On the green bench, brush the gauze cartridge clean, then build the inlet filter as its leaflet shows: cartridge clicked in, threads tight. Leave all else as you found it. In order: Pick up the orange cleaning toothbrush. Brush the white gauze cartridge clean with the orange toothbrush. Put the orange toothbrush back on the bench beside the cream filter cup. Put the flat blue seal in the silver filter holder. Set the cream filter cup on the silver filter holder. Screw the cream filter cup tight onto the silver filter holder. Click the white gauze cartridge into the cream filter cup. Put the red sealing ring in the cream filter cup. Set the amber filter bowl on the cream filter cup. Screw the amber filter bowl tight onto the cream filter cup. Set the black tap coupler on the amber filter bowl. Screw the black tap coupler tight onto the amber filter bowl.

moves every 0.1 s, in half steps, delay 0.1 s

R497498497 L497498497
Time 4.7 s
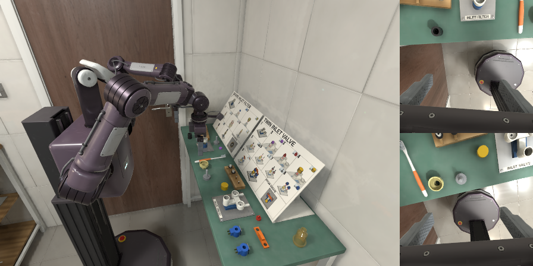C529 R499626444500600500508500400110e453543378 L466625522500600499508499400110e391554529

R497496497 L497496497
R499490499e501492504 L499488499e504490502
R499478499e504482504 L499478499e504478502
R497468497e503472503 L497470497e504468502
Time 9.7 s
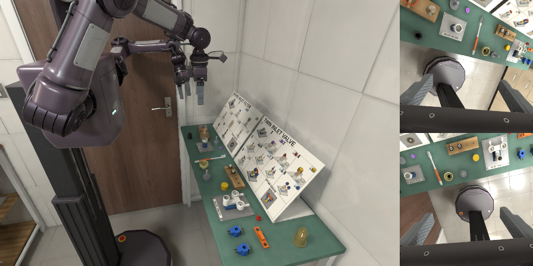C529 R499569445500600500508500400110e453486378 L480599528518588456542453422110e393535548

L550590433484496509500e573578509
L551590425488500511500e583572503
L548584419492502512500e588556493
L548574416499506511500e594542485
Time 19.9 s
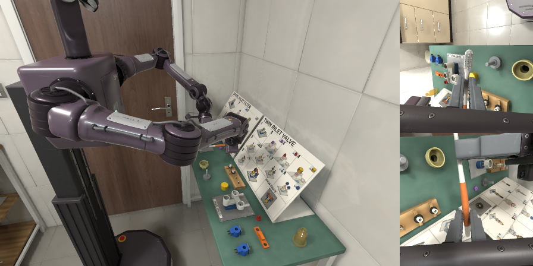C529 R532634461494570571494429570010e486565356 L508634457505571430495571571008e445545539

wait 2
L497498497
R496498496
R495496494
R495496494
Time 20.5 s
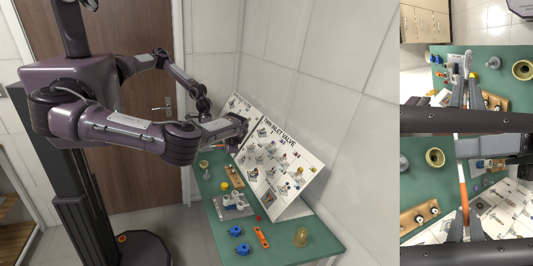C529 R532634461494570571494429570009e486565356 L508634457506571429495571571008e445545539

R496496496500500500500
hold
hold
L500500500501498499517
hold
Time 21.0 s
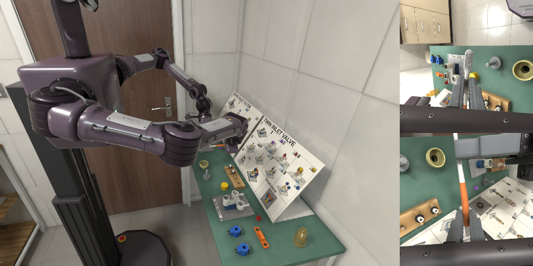C529 R532634461495571571495429570009e486565356 L508634457505571429495571570008e445545539

R494498497
L497498500501500501500
hold
hold
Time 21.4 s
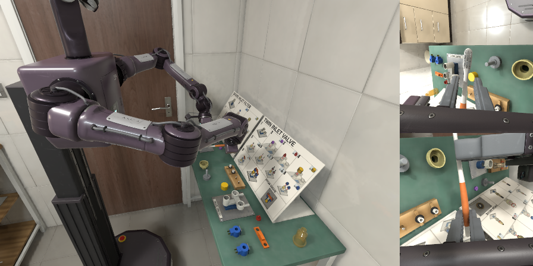C529 R532634460494571571494429570009e486565355 L508634457505571430495570571025e445545539

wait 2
L497488508
L496478522501500499516
L495474548509508492500
L495476575518518484500e477484510
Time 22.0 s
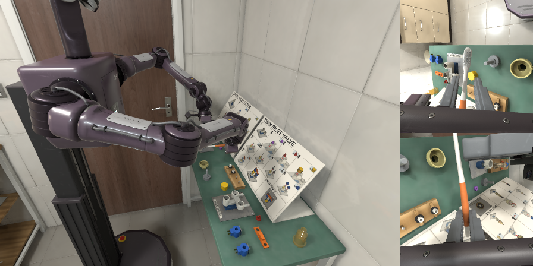C529 R532634460494571571494429570009e486565356 L508632459506571430495570571025e443544540

L497494595525528480500e482490510
L496514606529534479500e493496504
L497526610532538479500e501502499
L499530612534538480500e506500497
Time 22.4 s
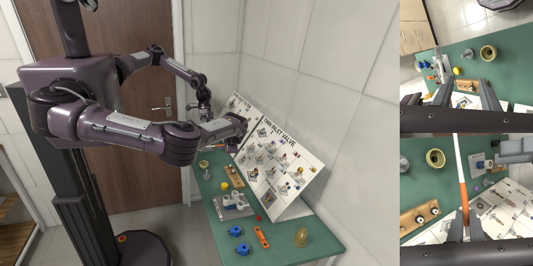C529 R532634461494571571494429570009e486565356 L507631480505582442519556581041e437541543

L497532610533540483500e512502495
L497530610533542483500e512504495
L497530610533542486500e514502495
L497530610532542490500e519508494
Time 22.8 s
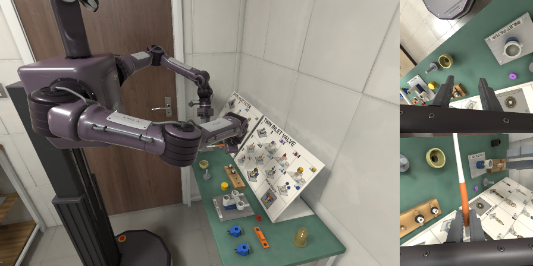C529 R532634461494571571494429570009e486565355 L508638505503593462550531581041e437542543

L497532610532544493500e522514491
L497530610532544493500e519514491
L498526605529542496500e523510487
L498522593527538497500e523512487
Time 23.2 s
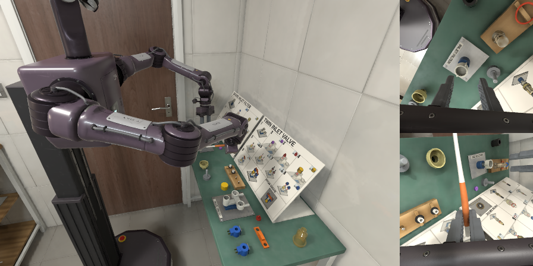C529 R532634461494571571494429570009e486565355 L508645530501599484576510564041e439544542

L497516568521528500500e519514491
L497508541514516501500
L499502517507508499500
L500498503
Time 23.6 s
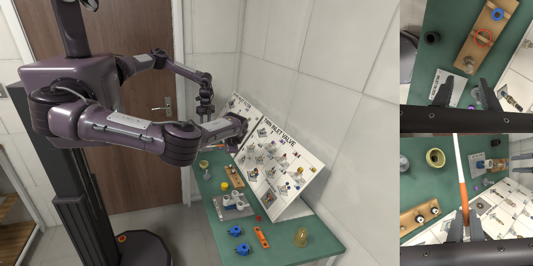C529 R532634461494571571494429570009e486565355 L508649546500600499588501547041e441546541

hold
hold
R497498497 L496506498
L494516500
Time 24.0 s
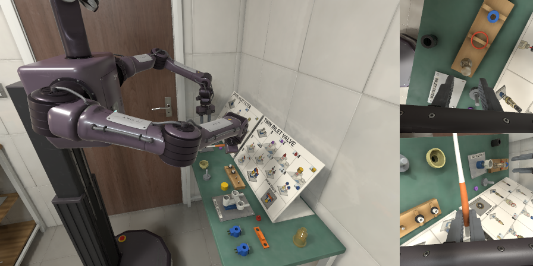C529 R532634460494571571494429570009e486565355 L509650546500600500589500546041e441546541

L494530503
L494542503
L494538500
L496528498
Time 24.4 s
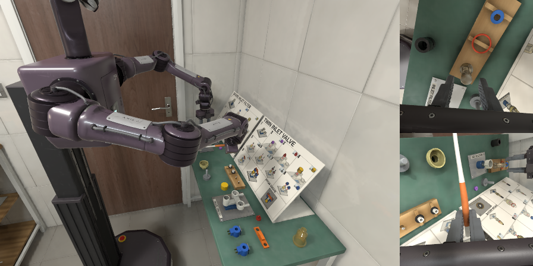C529 R532634460494571571494429570009e486565355 L508657547500600500589500546041e443549540

L497516497
L497508497
hold
hold
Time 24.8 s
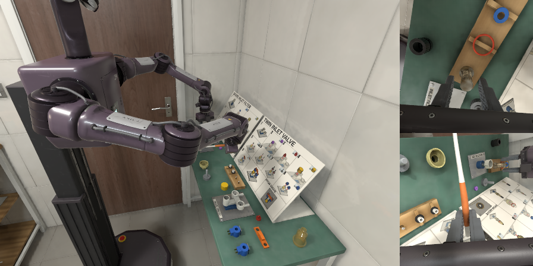C529 R532634460494571571494429570009e486565355 L508661547500600500589500546041e444551539

L497498497501500501460
hold
L497496497500500500500
hold
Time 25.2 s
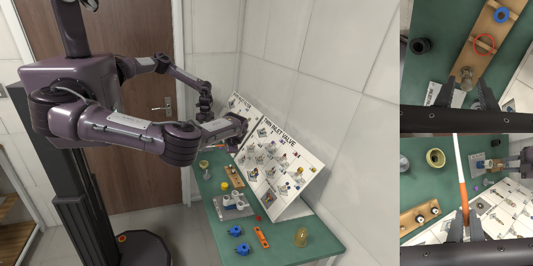C529 R532634460494571571494429570009e486565355 L508661547499600500589500546029e445551539

hold
hold
L499498499
hold
hold
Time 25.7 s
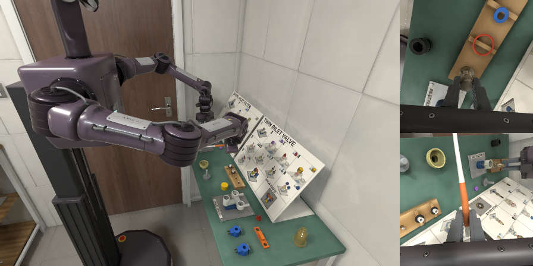C529 R532634460494571571494429570009e486565355 L508661547500600500589500546019e444551539

hold
R488498492494506505500 L496482498
R475498485485514513500 L496462496500502500500
R458500471476528524500 L496432490496510498500
R443502460467540532500 L494410481490520498500
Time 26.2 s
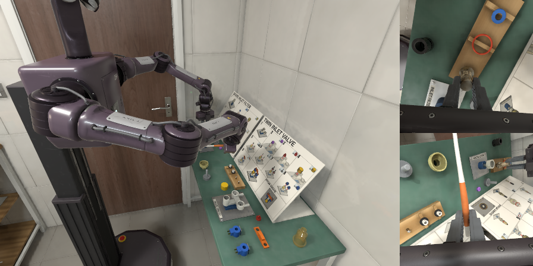C529 R530634459494574567502433574009e486564354 L508658547500600500589500545019e443549540

R434502454461546535500 L487406458487526498500
R432500454457550533500 L482414435487530498500
R432500454457554530500 L477432418486532496500
R432500454456556526500e509472527 L472448404486534496500
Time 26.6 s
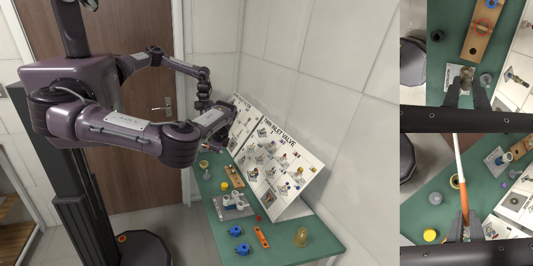C529 R516634450494588547543460581009e486563352 L506638539501600492596501528019e435542544

R432498454455558522500e511442533 L473458395485534495500
R432498454457558518500e512430543 L471462394483532493500
R434498454458558513500e506432546 L471464394485532492500
R439498456460556509500e503440548 L470464392485532492500
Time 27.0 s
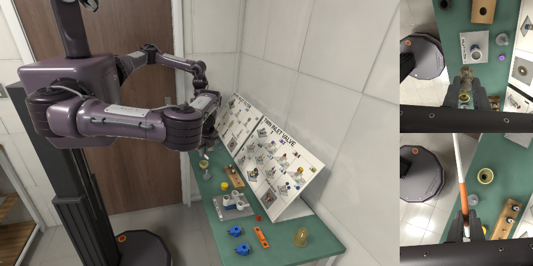C529 R501635441492598519580494560009e488553357 L500628517502598480600498502019e428541546

R454498467470542506500e499452541 L472464391485532492500
R471498477480526502500e499468528 L473466392485530489500
R486498488490512501500e499484517 L474470391486530488500
L473480392486530488500
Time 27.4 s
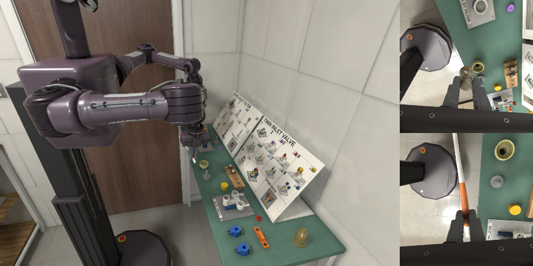C529 R491634434491600499595509531009e488542365 L493621494503595469597490479019e426541547

L481510407488526489500
L488538427490518492500
R499498499 L495546453493510495500e529504490
L498542474
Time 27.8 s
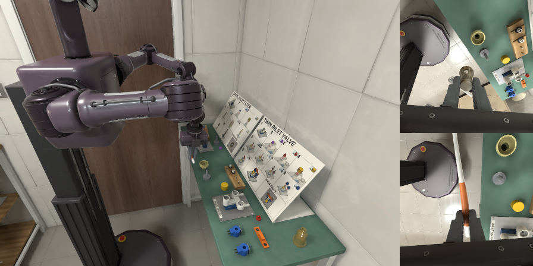C529 R491634434491600498595510530009e488542366 L489622474503592461590481462019e429541546

L501528486
L499516490
L497506494
hold
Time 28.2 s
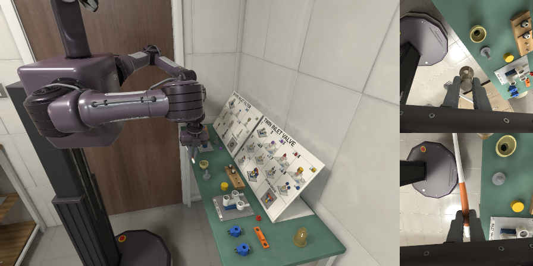C529 R491634434491600498595510530009e488542366 L489629470503591459590479461019e433542545

hold
R507500502
R515502505501502501500e498490515
R515502505e498488515
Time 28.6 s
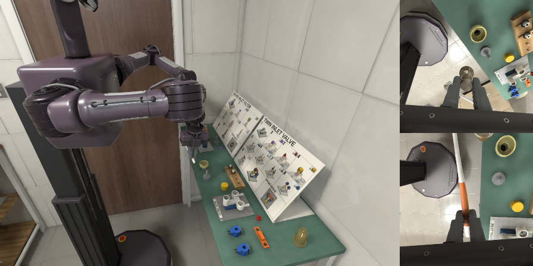C529 R492634434491600498595510530009e488542366 L489630470503591459590479461019e433542545

R514500504501500499500e498488510
R507500499
hold
L497498497
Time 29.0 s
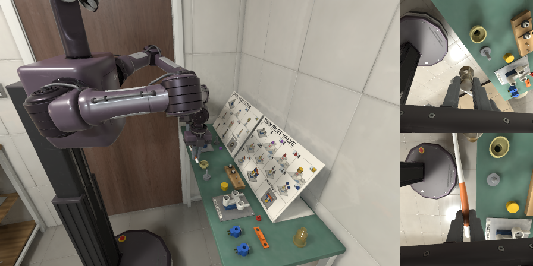C529 R495635435490599499595510530009e488539368 L489630470503591459590479461019e433542545

R499498499
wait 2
R499498499
R500500500
hold
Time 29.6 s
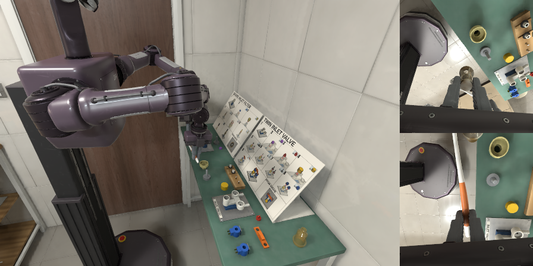C529 R495635435490600499595510530009e488539368 L490630470503591459590479461019e433542545

hold
hold
R504500486
R509502481
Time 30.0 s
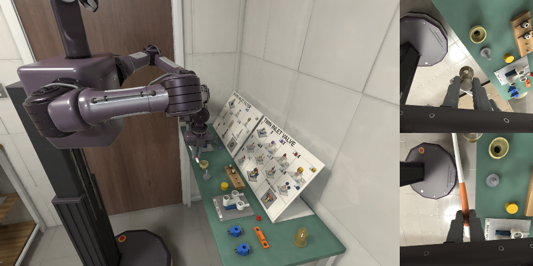C529 R495635435490600499595510530009e488539369 L490630470503591459590479461019e433542545

R501502504
R490500525 L496498498500498503500
R494498505499504499500 L496498498498488507500
R504498478 L496498498498478510500
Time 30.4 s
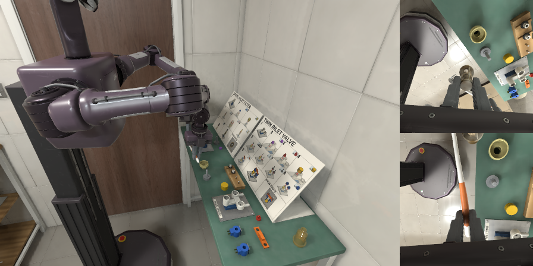C529 R495635437490599499595510531009e488540370 L490630470503591460591480463019e433542545

R500498492500506497500 L496498496499474511500
R491496519e496488528 L497498494499472514500
R494494505500506497500e495474518 L494498497499472514500
R502494479e499482484 L494500500498472513500
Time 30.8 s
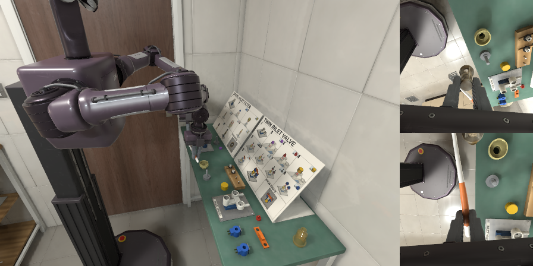C529 R495635437491600498595509529009e488538370 L490630470503591460598489483019e433543545

R499496493501506499500e500496494 L496500498499472514500
R491496519 L497498497499472514500
R497498503500506497500 L497498497498472513500
R503500473 L496500498498472513500
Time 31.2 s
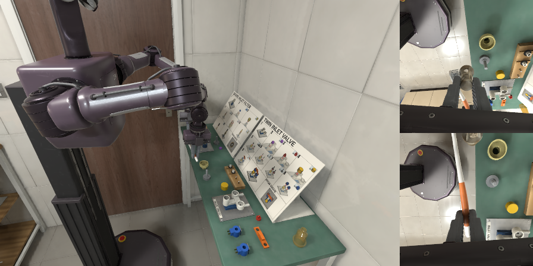C529 R494634437491600499596509527009e487536370 L490630470504591460600498504019e433543545

R498502489 L494500497499474514500
R489502518501506499500 L496498496499474514500
R494502503500506497500 L494498497498472513500
R503502473500506497500 L494500500498472513500
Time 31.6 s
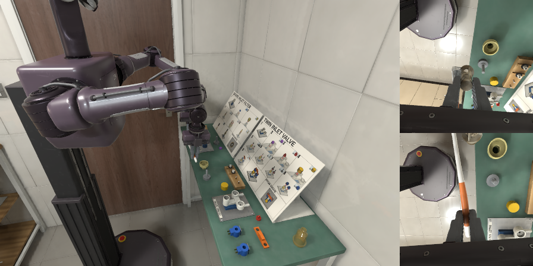C529 R493635437492600500597507525009e487537370 L490630470503591459596508525019e433544545

R501502489 L496498498499472514500
R493500517499506499500 L496498496501472513500
R494498503499506499500 L496498496498474513500
R501498475500506497500 L494498497496474514500
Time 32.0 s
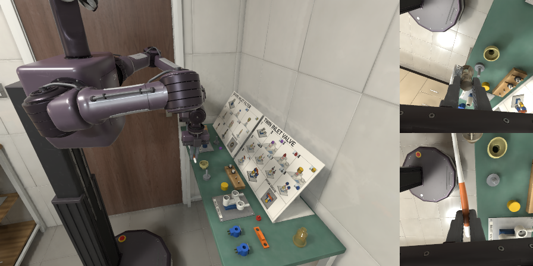C529 R493635437493600500597507524009e488537369 L490630470504592460587516546019e433544545

R500498492500506497500 L494498497499472514500
R493496519499506499500 L496498496499472514500
R496494504499506499500e498494515 L496498496498472513500
R501496477500506497500 L494498500498472513500
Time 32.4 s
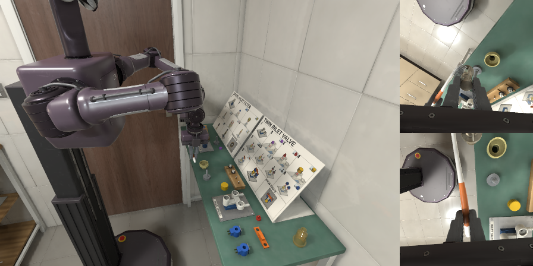C529 R492635437494600500597506522009e488537369 L490630470504591460573525563019e433545545

R498496491500506497500 L493498498499472514500
R493496519 L496498496499474514500
R497498503500506497500 L497498497498474513500
R503500473500506497500 L496498498498472513500e504496496
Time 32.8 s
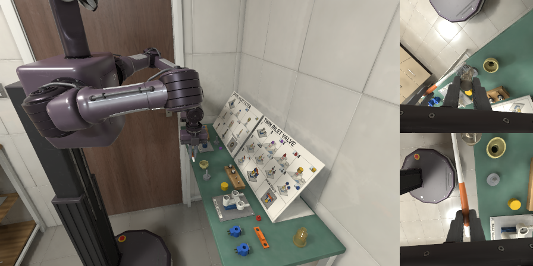C529 R492634437495600500598505520009e487536369 L490630470503591460556532577019e432546545

R498502489499506499500 L494500497499472514500
R492502518499506499500 L496498496499474514500
R496502501500506497500 L496498498498474513500
R501502472500506497500 L494498500498472513500
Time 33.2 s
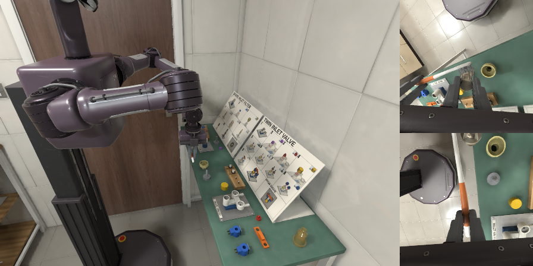C529 R491635437496600500598504518009e488537369 L490630470503591459535537586019e433545545

R499502487 L494498497499472514500
R493500517500506500500 L496498496501472513500
R496500504500506497500e500498508 L497500497499472514500
R500498476500506497500e501494477 L496500498496472514500
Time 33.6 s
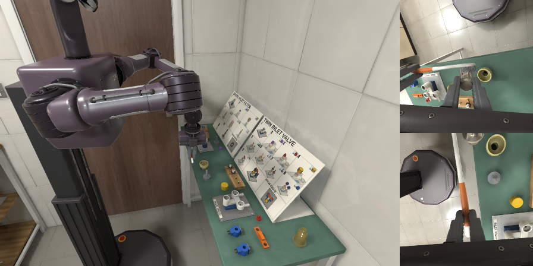C529 R490635436496600500599504516009e488538368 L490630470504592460511539591019e432546545

R499496490501506499500e500498492 L496498498498472513500
R493496519 L496498496501474513500
R494494505500504497500 L497498497501474513500
R498496477 L497500500498472513500
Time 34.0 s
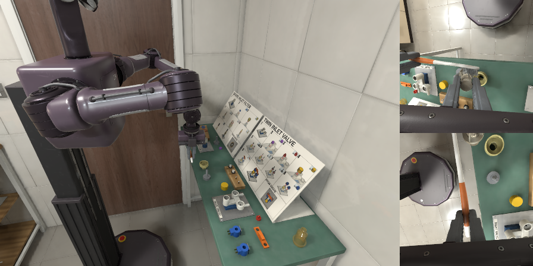C529 R490635437497600500599503514009e488537368 L489630470503591460488540591019e432546545

R498496491500504500500 L497498497498472513500
R493496519500504500500 L496498496499472511500
R496498504500504497500 L496498498501472513500
R498500474500506497500 L496500498499472514500
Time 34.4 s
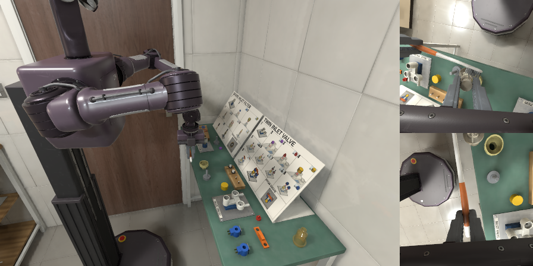C529 R489634437498600500599502512009e488537368 L490630470504591460465539585019e432547545

R496502490 L497500497498474513500
R495502518501504499500 L496498496499474511500
R496502501 L496498498499472511500
R497502473500506497500 L497498500498472513500e504498499
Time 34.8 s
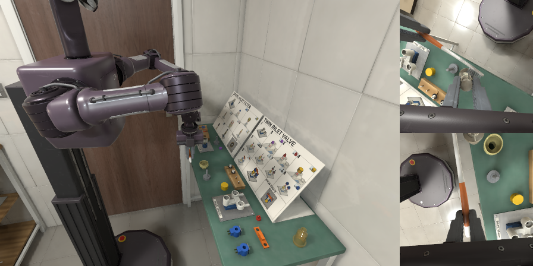C529 R489635437499600501599501510009e488538368 L490630470504591460444535575019e432548545

R496502490 L497498497499472514500
R495502521500504500500 L497498497499474514500
R496500504500504500500e498498515 L496498498498474513500
R497498476500506497500 L497498500498472513500
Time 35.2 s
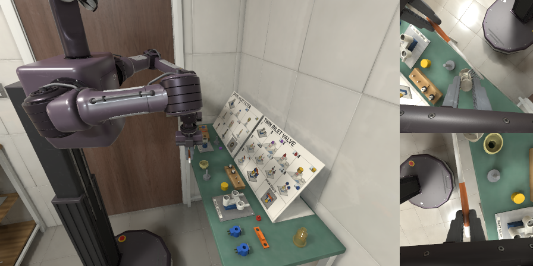C529 R488636436500600501600500508009e488538368 L489630470503591460426529560019e432548545

R496496493 L497498497501472513500
R495496521 L497498494501472513500
R496494504499504499500 L497498497498472513500
R497494476 L496500501498474513500e504496502
